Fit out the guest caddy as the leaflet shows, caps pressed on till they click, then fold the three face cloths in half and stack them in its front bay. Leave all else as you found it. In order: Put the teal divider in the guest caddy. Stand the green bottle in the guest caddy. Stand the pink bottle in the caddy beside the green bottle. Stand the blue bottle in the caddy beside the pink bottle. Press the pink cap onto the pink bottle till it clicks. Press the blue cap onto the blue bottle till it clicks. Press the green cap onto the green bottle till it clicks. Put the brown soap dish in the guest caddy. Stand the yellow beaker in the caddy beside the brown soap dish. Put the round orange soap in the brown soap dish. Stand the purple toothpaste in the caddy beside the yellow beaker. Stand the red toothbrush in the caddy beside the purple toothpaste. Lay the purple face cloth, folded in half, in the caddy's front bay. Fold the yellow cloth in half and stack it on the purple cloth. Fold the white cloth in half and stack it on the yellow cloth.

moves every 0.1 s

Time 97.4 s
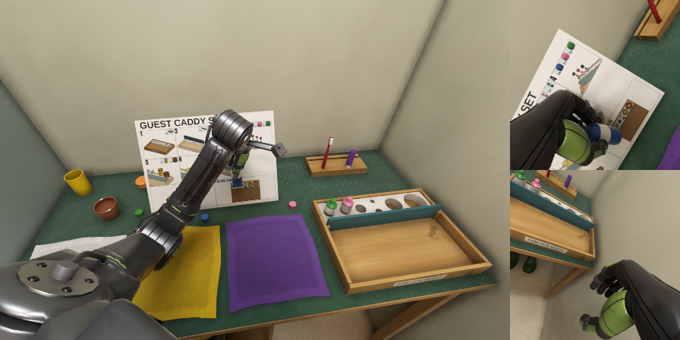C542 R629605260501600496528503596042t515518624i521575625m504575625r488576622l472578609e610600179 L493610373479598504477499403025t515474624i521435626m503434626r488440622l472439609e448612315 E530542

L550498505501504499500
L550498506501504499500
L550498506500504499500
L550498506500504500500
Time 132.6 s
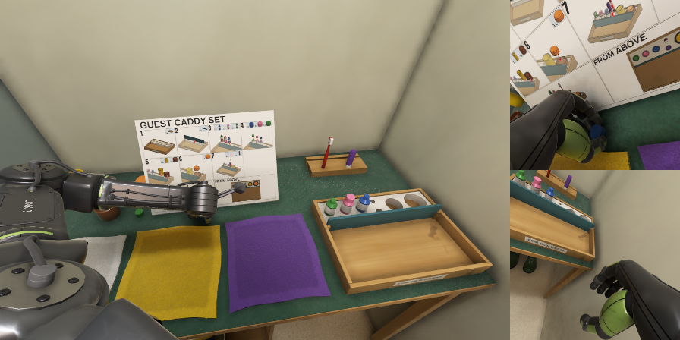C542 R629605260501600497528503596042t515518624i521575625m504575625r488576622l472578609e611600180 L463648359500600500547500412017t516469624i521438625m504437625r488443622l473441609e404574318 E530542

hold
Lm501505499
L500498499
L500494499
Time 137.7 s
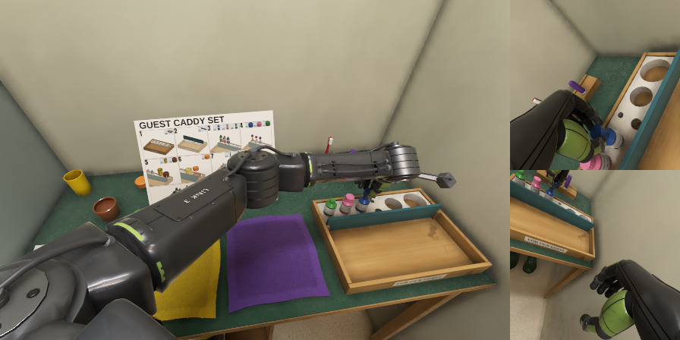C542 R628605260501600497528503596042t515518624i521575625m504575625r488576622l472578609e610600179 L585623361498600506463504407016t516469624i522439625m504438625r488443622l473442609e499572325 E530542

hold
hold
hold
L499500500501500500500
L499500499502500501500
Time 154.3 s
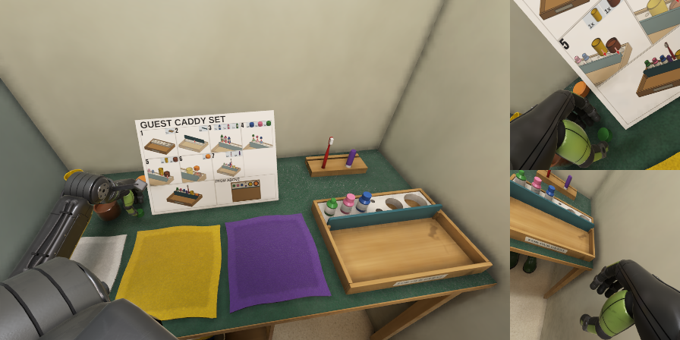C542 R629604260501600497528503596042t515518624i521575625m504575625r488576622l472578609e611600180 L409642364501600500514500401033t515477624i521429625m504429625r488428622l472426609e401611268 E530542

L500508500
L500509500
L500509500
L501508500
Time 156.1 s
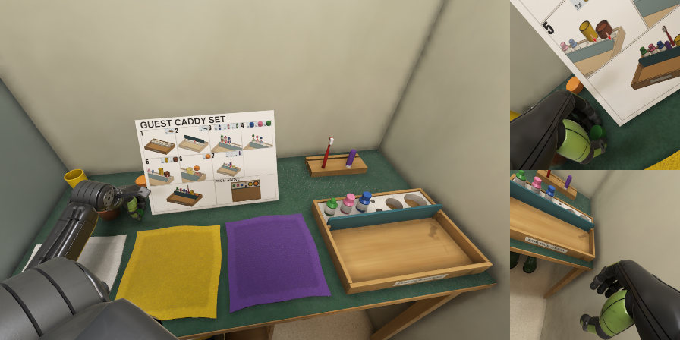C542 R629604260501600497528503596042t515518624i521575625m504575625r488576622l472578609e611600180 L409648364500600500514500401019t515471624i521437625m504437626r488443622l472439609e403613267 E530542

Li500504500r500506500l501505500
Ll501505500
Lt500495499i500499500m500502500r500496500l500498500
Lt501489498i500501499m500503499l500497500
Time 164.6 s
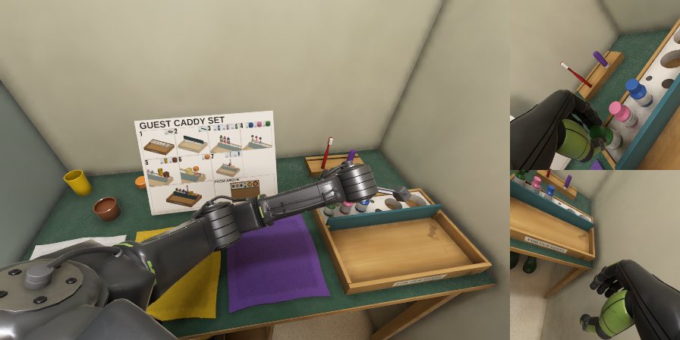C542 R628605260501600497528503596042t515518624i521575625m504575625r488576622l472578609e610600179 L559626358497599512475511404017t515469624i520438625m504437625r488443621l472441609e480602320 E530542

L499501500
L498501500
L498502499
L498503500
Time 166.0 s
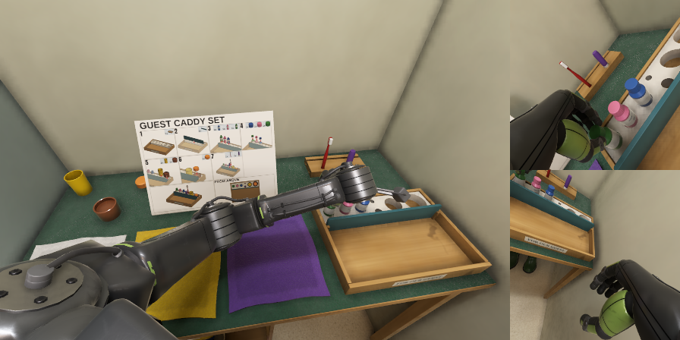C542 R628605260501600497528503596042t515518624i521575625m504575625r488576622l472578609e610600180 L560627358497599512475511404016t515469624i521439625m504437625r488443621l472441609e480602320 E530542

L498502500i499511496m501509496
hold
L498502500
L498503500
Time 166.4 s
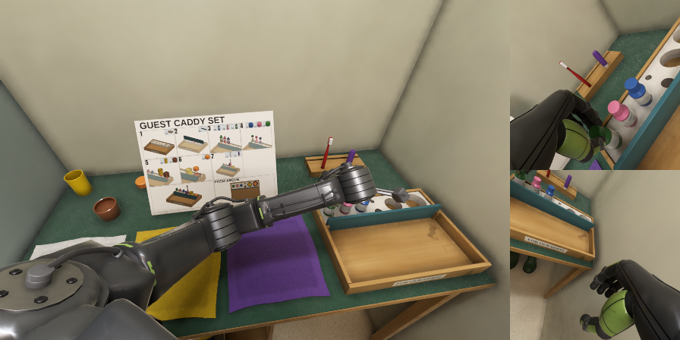C542 R628605260501600497528503596042t515518624i521575625m504575625r488576622l472578609e610600180 L559627358497599512475511404015t515469624i521440625m504437625r488443621l472441609e480603320 E530542

L498503500
L498504500
hold
L498504500
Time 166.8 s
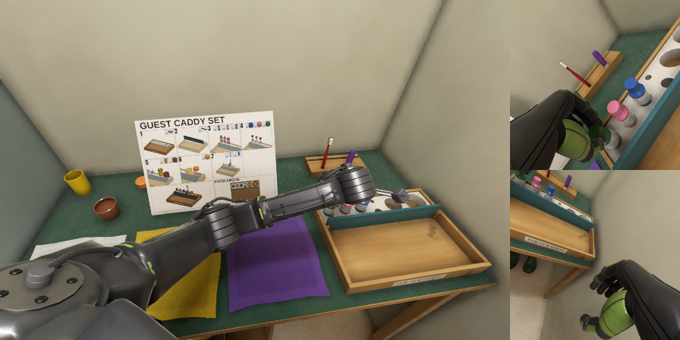C542 R628605261501600497528503596042t515518624i521575625m504575625r488576622l472578609e610600180 L560627358498599512475511404015t515468624i521440624m504437625r488443621l472441609e480603320 E530542

L498504500
hold
hold
hold
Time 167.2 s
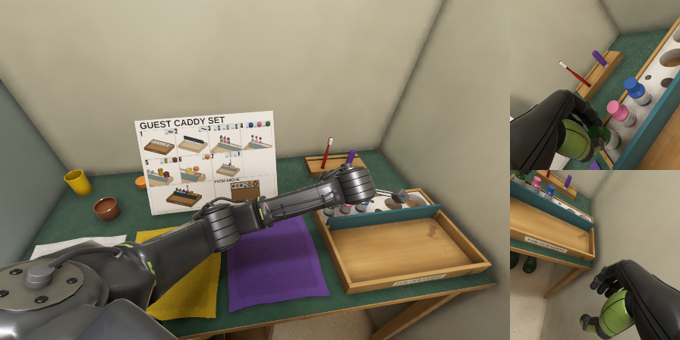C542 R628605261501600497528503596042t515518624i521575625m504575625r488576622l472578609e610600180 L560628358498599512475511404015t515468624i521440624m504437625r488443621l472441609e480603320 E530542

L498504499
L498505499
L498506500
hold
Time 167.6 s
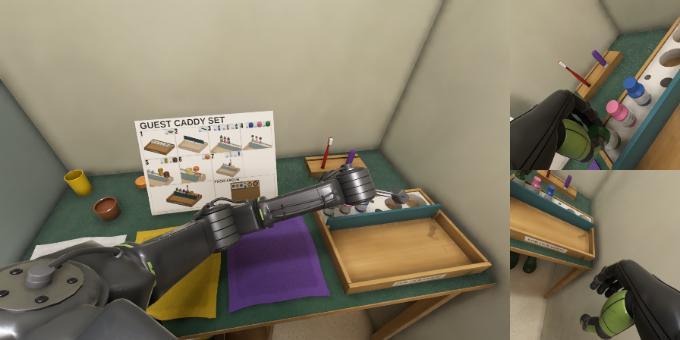C542 R628605261501600497528503596042t515518624i521575625m504575625r488576622l472578609e610600180 L560628358498599512475511404014t516468624i521441624m504437625r488443621l472441609e480603319 E530542

L497506500
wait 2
L497504500
L497503500t500480493i500508498
L498501500
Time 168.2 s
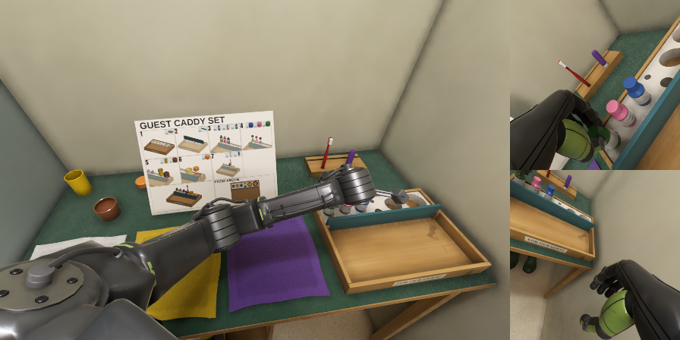C542 R628605261501600497528503596042t515518624i521575625m504575625r488576622l472578609e610600180 L560628358498599512475511404014t516468624i521440624m504437625r488443621l472441609e480603319 E530542

L498499500
L498498500
L498496500
L498495500
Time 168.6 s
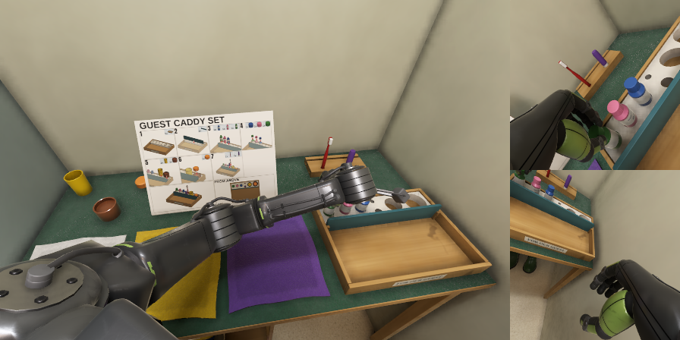C542 R628605260501600497528503596042t515518624i521575625m504575625r488576622l472578609e610600180 L559627358497599512475511404014t516468624i522441625m504437625r488443621l472441609e480603319 E530542

L498494500t499487496i499505498m500509497
hold
hold
Lt499487496
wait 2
L499500499
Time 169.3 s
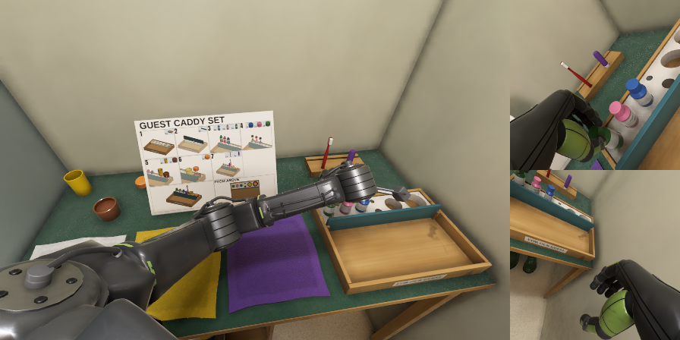C542 R628605260501600497528503596042t515518624i521575625m504575625r488576622l472578609e610600179 L559626358497599512475511404015t516468624i521440625m504437626r488443621l472441609e480602319 E530542

L499501499
L499502500
L499502500
hold
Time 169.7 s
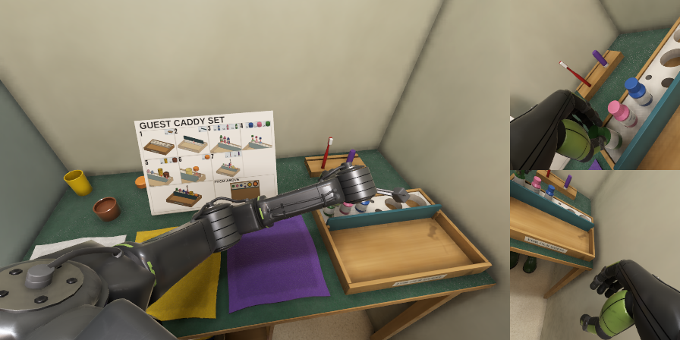C542 R628605260501600497528503596042t515518624i521575625m504575625r488576622l472578609e610600179 L559627358497599512475511404015t516468624i521440625m504437626r488443621l472441609e480603319 E530542

hold
hold
Lt499493498i500503499m501504498
Lt500501500i500501500m500501500
Lt500502500i500498500m500498500r500498500l500498500
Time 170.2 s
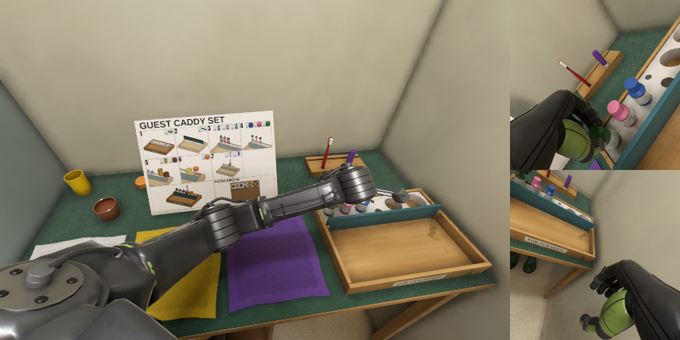C542 R628605260501600497528503596042t515518624i521575625m504575625r488576622l472578609e610600179 L559627358497599512475511404017t515470624i521440625m504437626r488443621l472441609e480603319 E530542

Lt500504500i500496500m500496500r500495500l500495500
Lt500509499i500488500m500492499r500489500l500486500
Lt500511500i500487501m500489500r500484500
Lt500508500m500492500l501490500
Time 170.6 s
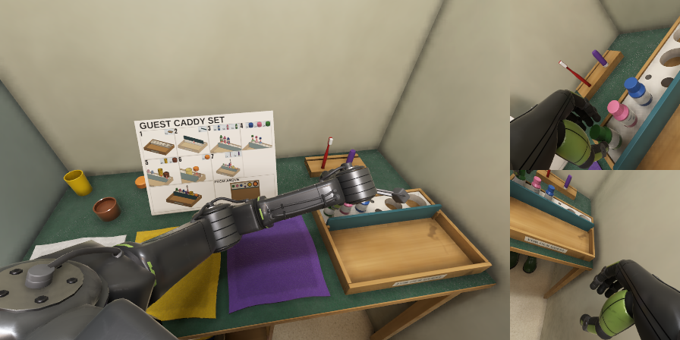C542 R628605260501600497528503596042t515518624i521575625m504575625r488576622l472578609e610600179 L559627358497599512475511404037t515479624i521428625m504427625r488430621l472429609e480603319 E530542

Lt500503500m500496500l500493500
hold
hold
L499498500
L499494500
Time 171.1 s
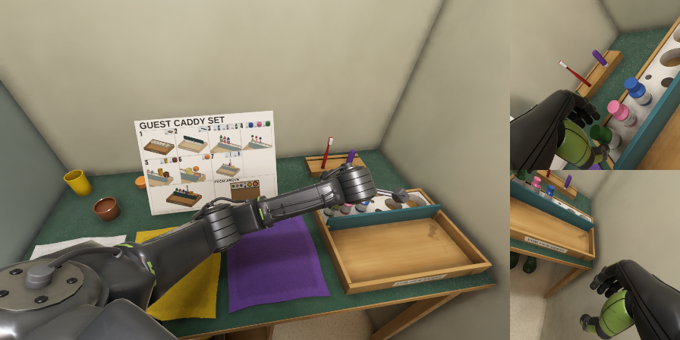C542 R628605260501600497528503596042t515518624i521575625m504575625r488576622l472578609e610600179 L559627358497599512475511404040t515481624i521426626m504425625r488426621l472423609e480603319 E530542

L499489499
L499484499
L498481499
L498480500
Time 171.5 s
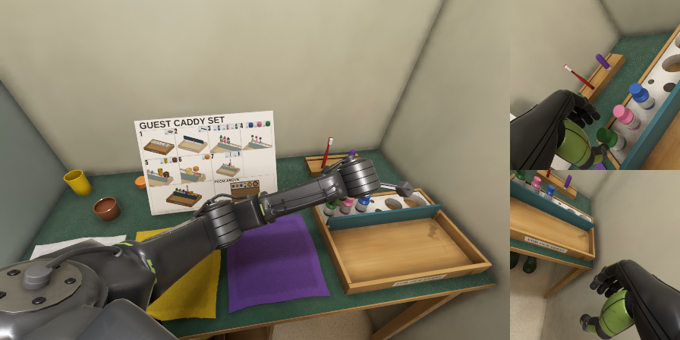C542 R628605260501600497528503596042t515518624i521575625m504575625r488576622l472578609e610600179 L559622358497599512475511404040t515481624i521426626m504425625r488426621l472423609e481601320 E530542

L499483500
L499488499
L499492499
hold
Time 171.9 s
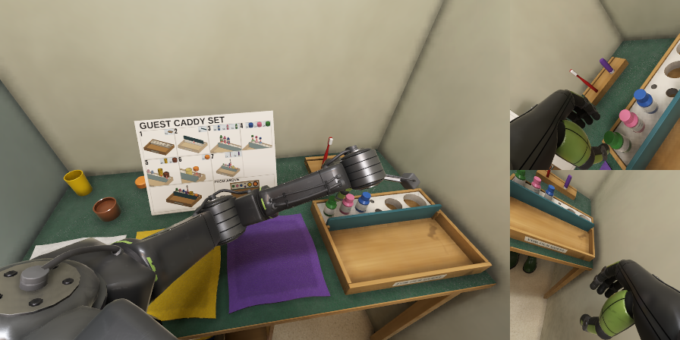C542 R628605260501600497528503596042t515518624i521575625m504575625r488576622l472578609e610600179 L559616358497599512475511404040t515481624i521426626m504425625r488426621l472423609e483599321 E530542

hold
hold
E495499
E480497
E456495
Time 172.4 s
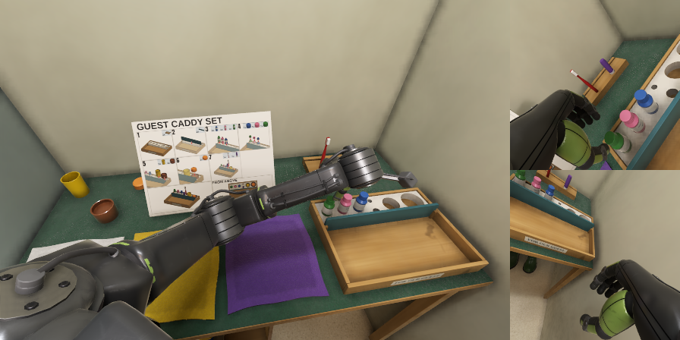C542 R628605262501600497527503596042t515518624i521575625m504575625r488576622l472578609e610600181 L558616359497599512476511403040t515481624i521426626m504425625r488426621l472423609e482599321 E529542

E427492
E399490
E374487
E354485
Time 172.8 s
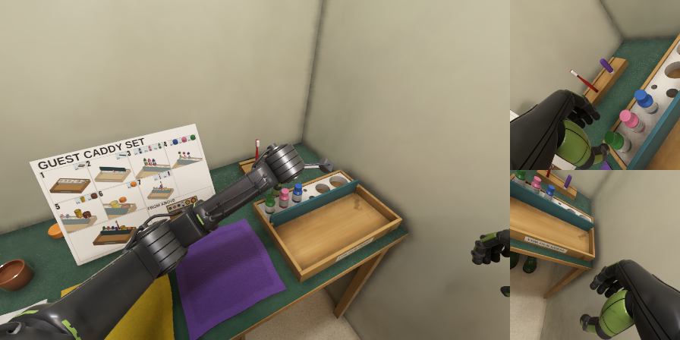C540 R606606307502600497489503599042t515518624i521575625m504575625r488576622l472578609e621601225 L505617370493599510515511402040t515481624i521426626m504425625r488426621l472423609e448600306 E507540

E339483
E330483
E327482
E330483
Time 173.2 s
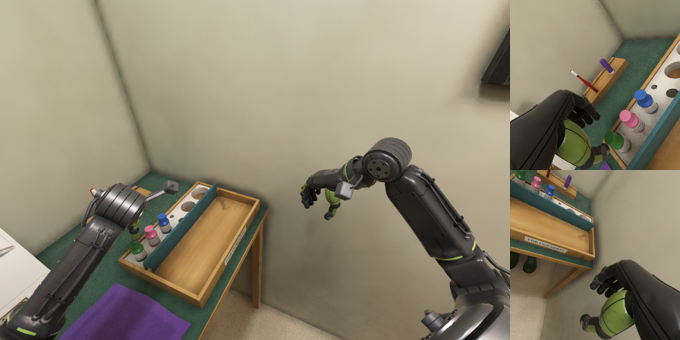C536 R542607353503600499433503574042t515518624i521575625m504575625r488576622l472578609e601602295 L423618346488599504569511428040t515481624i521426626m504425625r488426621l472423609e413601261 E472536

E339483
E355485
E375487
E400490
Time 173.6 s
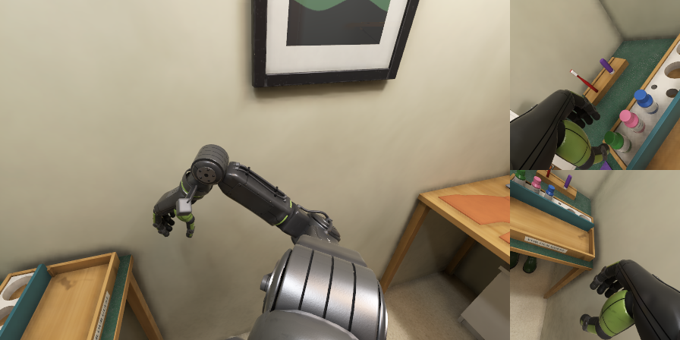C532 R446609347503600502400503509042t515518624i521575625m504575625r488576622l472578609e529604345 L364620260489599495599511494040t515481624i521426626m504425625r488426621l472423609e415603192 E429532

E428493
E458496
hold
hold
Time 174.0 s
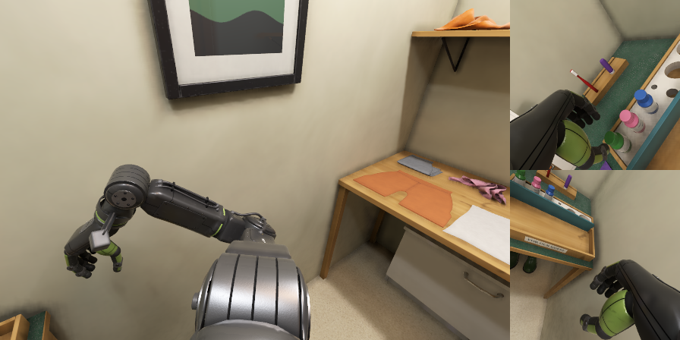C530 R419609330503600502401503484042t515518624i521575625m504575625r488576622l472578609e500604348 L360621226491599492598511519040t515481624i521426626m504425625r488426621l472423609e426603172 E414530

hold
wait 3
E501500
E512501
E532503
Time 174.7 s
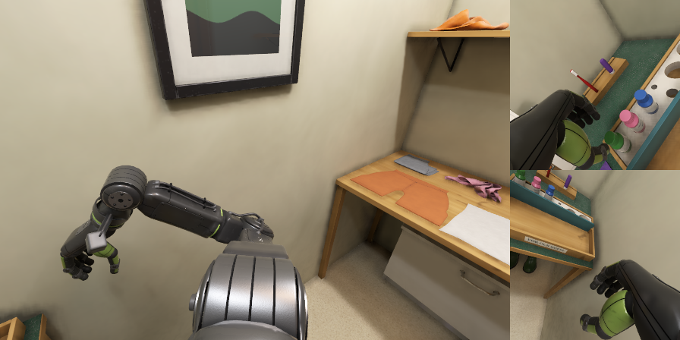C530 R419609330503600502401503485042t515518624i521575625m504575625r488576622l472578609e500604348 L360621226490599492598511519040t515481624i521426626m504425625r488426621l472423609e426603172 E415530

E559506
E587509
E613512
E636514
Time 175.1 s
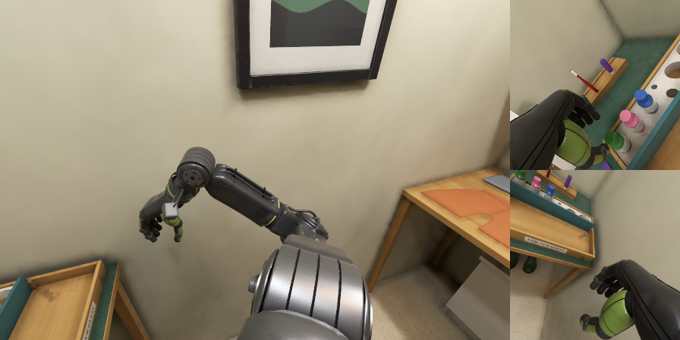C532 R455609351503600501401503517042t515518624i521575625m504575625r488576622l472578609e538603342 L367620271489599496599511487040t515481624i521426626m504425625r488426621l472423609e412602199 E433532

E654516
E666517
E672518
E672518
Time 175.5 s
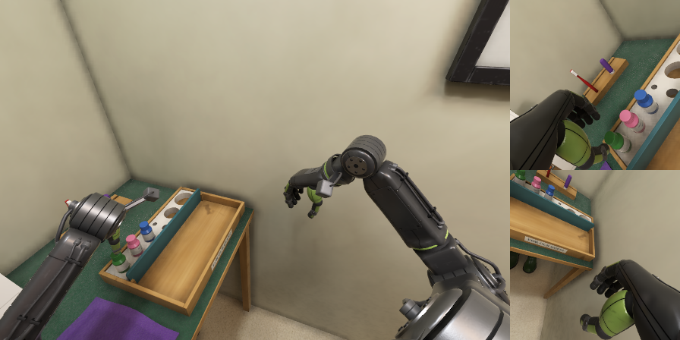C536 R532607356504600499428503569042t515518624i521575625m504575625r488576622l472578609e595602302 L413619339488599503574511434040t515481624i521426626m504425625r488426621l472423609e411601254 E467536

E666517
E654516
E636514
E613511
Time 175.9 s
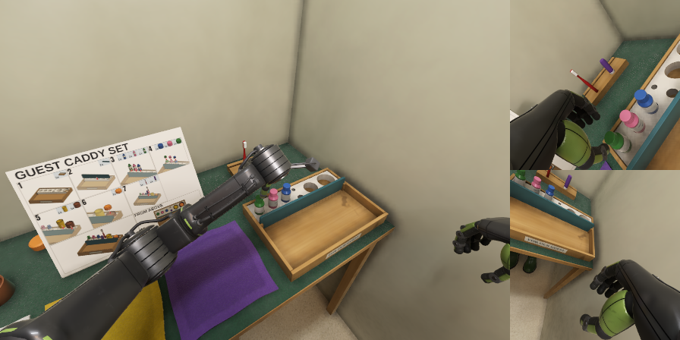C540 R607606306502600497490503599042t515518624i521575625m504575625r488576622l472578609e621601224 L506617370493599510514511402040t515481624i521426626m504425625r488426621l472423609e449600307 E508540

E586509
E557506
hold
hold
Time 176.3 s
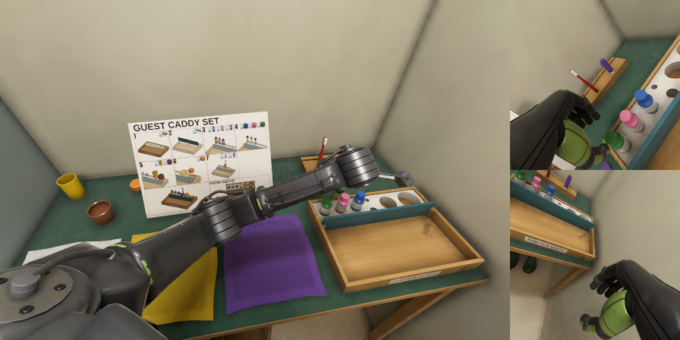C542 R628605263501600497526503596042t515518624i521575625m504575625r488576622l472578609e611600182 L556616359497599512477511403040t515481624i521426626m504425625r488426621l472423609e481599321 E529542

hold
hold
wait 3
Le502503497
Le507510489
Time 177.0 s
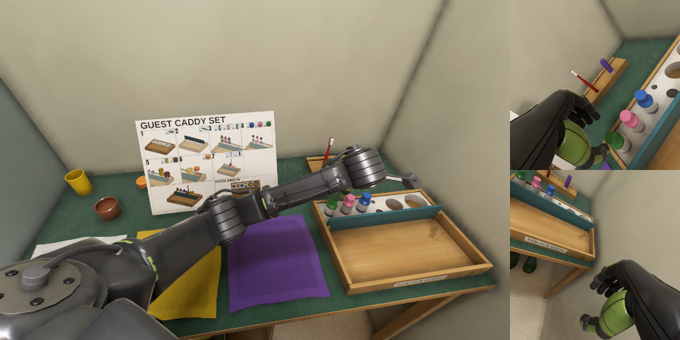C542 R628605260501600497529503596042t515518624i521575625m504575625r488576622l472578609e610600179 L560616358497599512475511404040t515481624i521426626m504425625r488426621l472423609e483599321 E530542

Le511516481
Le513517477
L499500499e514516476
Le513513479
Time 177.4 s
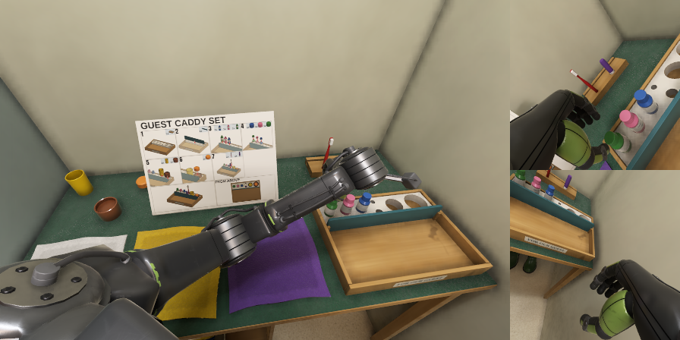C542 R628605260501600497529503596042t515518624i521575625m504575625r488576622l472578609e609600179 L560616358497599512475511404040t515481624i521426626m504425625r488426621l472423609e488606312 E530542

hold
L498499500
hold
hold
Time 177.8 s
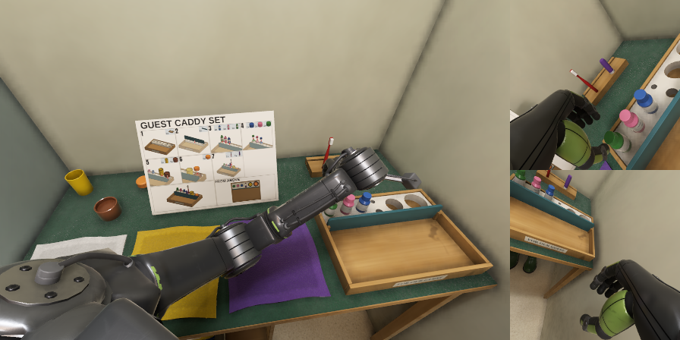C542 R628605260501600497529503596042t515518624i521575625m504575625r488576622l472578609e610600179 L560616358497599512475511404040t515481624i521426626m504425625r488426621l472423609e490608309 E530542

hold
L494499500t500510501i500490500m500491500r500490500l500490500
L488498501t500522501i500478500m500479500r500482501l500481497
L478498504499499499500t500522500i500478500m500478500r500481501l500481496
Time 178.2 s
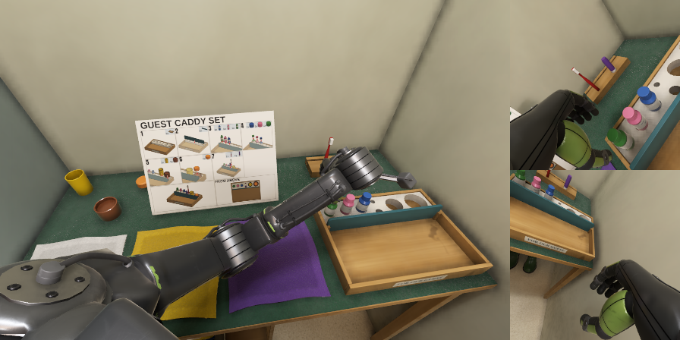C542 R628605260501600497529503596042t515518624i521575625m504575625r488576622l472578609e609600179 L557616358497599512475511404069t515495625i521411626m504411626r488413622l472409608e488608310 E530542

L469497506r500484500
L457497507499498500500t500506499
L449496508499498500500l500498499e460505513
L445497508498498499500r500499500e451501517
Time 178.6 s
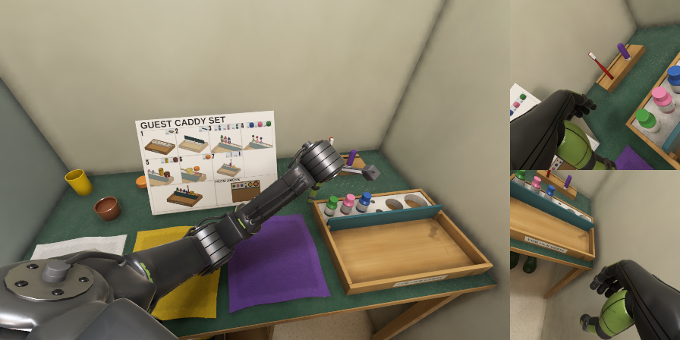C542 R628605260501600497529503596042t515518624i521575625m504575625r488576622l472578609e610600179 L538615362498599511478510403088t515505624i521402626m504402625r487401622l472402606e476612313 E530542

L443496508498497499500e449499514
L442497506e452501506
L442497504498498500500e455503500
L442497503498497500500e456503495
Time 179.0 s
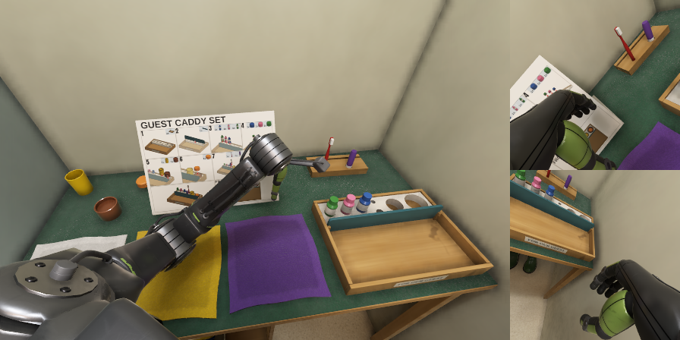C542 R629605260501600497529503596042t515518624i521575625m504575625r488576622l472578609e610600179 L514614364499600508481507402088t515505624i521402626m504402625r487401622l472402606e454613315 E530542

L442497502499496500500
L442498501499495500500
L442499499498494500500
L442498498498494500500
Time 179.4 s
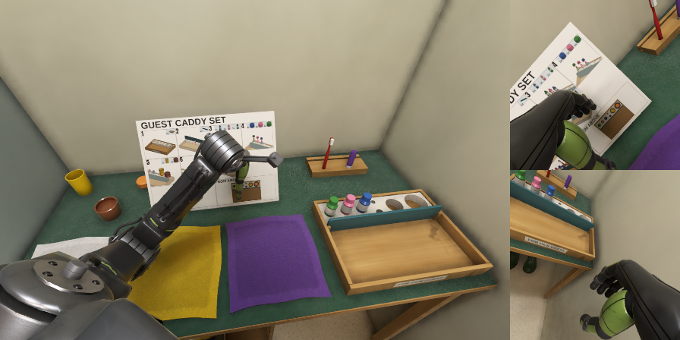C542 R629605260501600497529503596042t515518624i521575625m504575625r488576622l472578609e610600179 L493614365499600506488506401088t515505624i521402626m504402625r487401622l472402606e436614311 E530542

L442499496499495500500
L443499495499495500500
L443499494499494499500
L443499493499494499500
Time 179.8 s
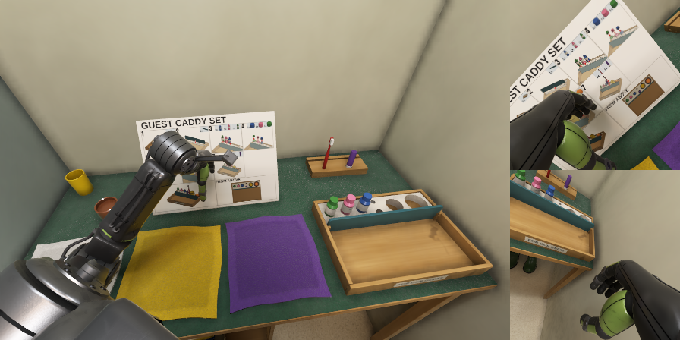C542 R629605260501600497529503596042t515518624i521575625m504575625r488576622l472578609e610600179 L465614363500600504497504400088t515505624i521402626m504402625r487401622l472402606e419613301 E530542

L443500493499494500500
L443500493499494500500
L443499494499494500500
L443499494499494500500
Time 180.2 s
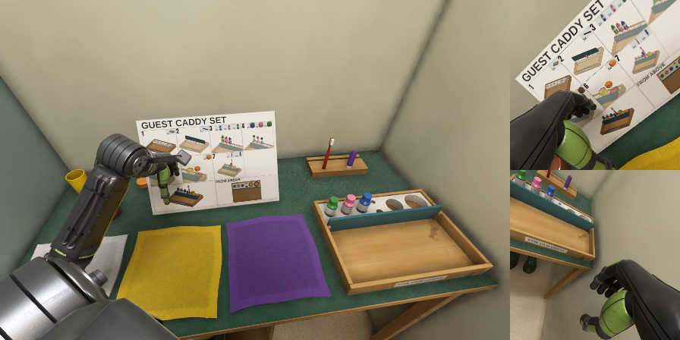C542 R629605260501600497529503596042t515518624i521575625m504575625r488576622l472578609e610600179 L444614360500600503505503400088t515505624i521402626m504402625r487401622l472402606e408612287 E530542

L443500493499495500500
L443500493498495500500
L444501494498494500500
L445505497499494500500
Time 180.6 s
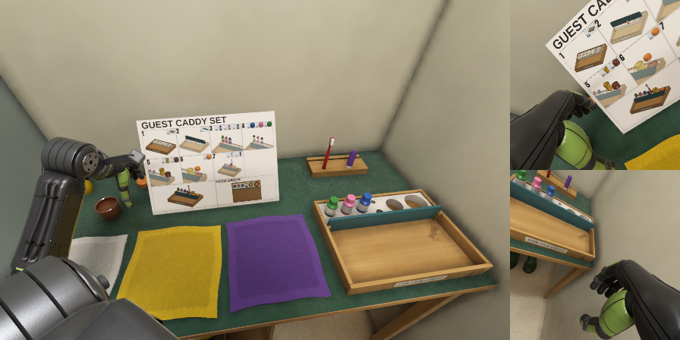C542 R629605260501600497529503596042t515518624i521575625m504575625r488576622l472578609e610600179 L416615357501600500514500401088t515505624i521402626m504402625r487401622l472402606e404613277 E530542

L447510501499494500500
L453516505499495500500
L460521508500495501500
L465525511500495501500
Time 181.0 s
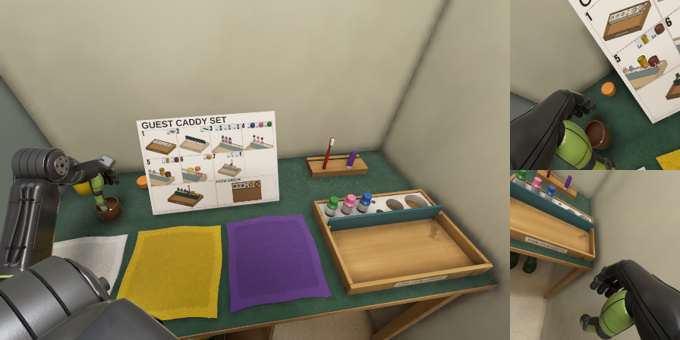C542 R629605260501600497529503596042t515518624i521575625m504575625r488576622l472578609e610600179 L397622360501600499521499402088t515505624i521402626m504402625r487401622l472402606e403613273 E530542

L469527513500496501500
L474526513501497501500
L479523512501497501500
L485517508
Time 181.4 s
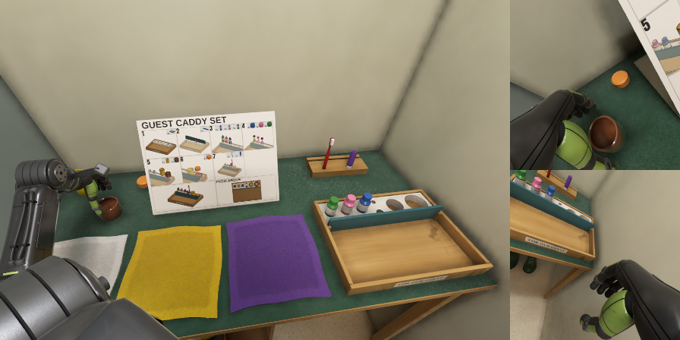C542 R629605260501600497529503596042t515518624i521575625m504575625r488576622l472578609e611600179 L386633365501600499526499403088t515505624i521402626m504402625r487401622l472402606e404613273 E530542

L491509505500498500500
L497504503
hold
L501499500
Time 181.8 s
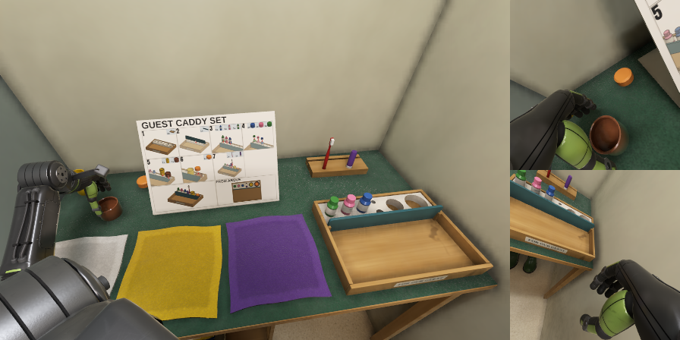C542 R629605260501600497529503596042t515518624i521575625m504575625r488576622l472578609e610600179 L384635366501600499527499404088t515505624i521402626m504402625r487401622l472402606e404613274 E530542

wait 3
L501499500
L502499500
hold
hold
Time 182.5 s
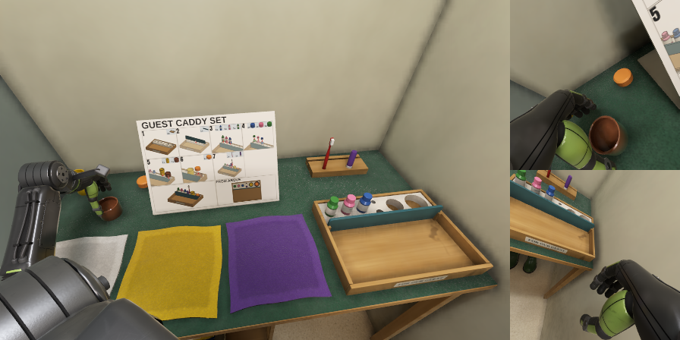C542 R629605260501600497529503596042t515518624i521575625m504575625r488576622l472578609e610600179 L385635366501600499527499404088t515505624i521402626m504402625r487401622l472402606e404613274 E530542

hold
L501503500t500496501m500501500r500504500l500503501
L501507500t500488502i500504501m500503500
L501511501501500501500t500496501i500501500m500501500
L501512501t500489501i500505501m500503500
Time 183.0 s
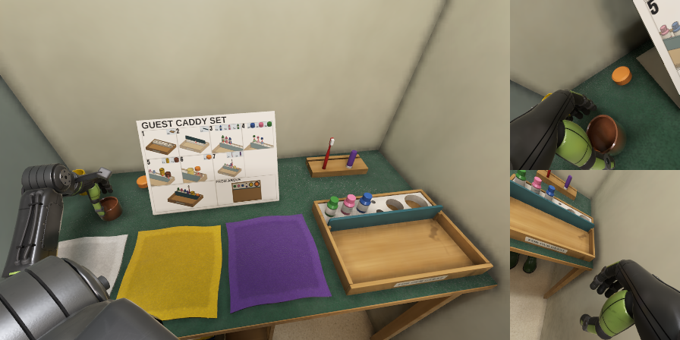C542 R629605260501600497529503596042t515518624i521575625m504575625r488576622l472578609e610600179 L385638366500600500527500404078t515497626i521404626m504404625r488405622l473408608e405614274 E530542

L502511501t500484500i499508501m500505500
L502509501t501481499i499510501
L501505500t500507499i500496499m500501500r500504500l499499500
Lt499516498i500495498m500498500r500501500l499496499
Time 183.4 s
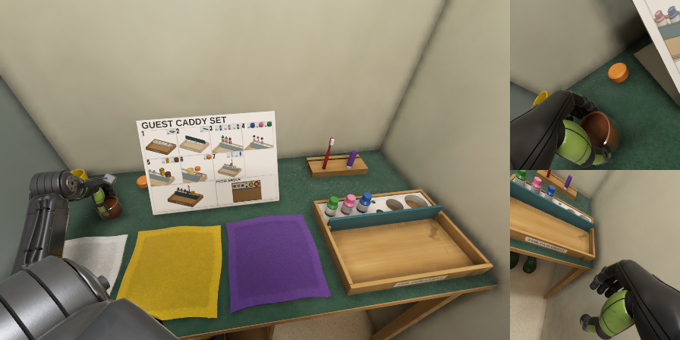C542 R629605260501600497529503596042t515518624i521575625m504575625r488576622l472578609e610600179 L385642367500600500527500404061t516485626i520410627m504408625r488405622l473408608e406615273 E530542

Lt499518498i501495498
Lt500508499i500499499r500498500
Lt500495500i500505500m500505500r500504500l500505502
Lt500493500i500507500
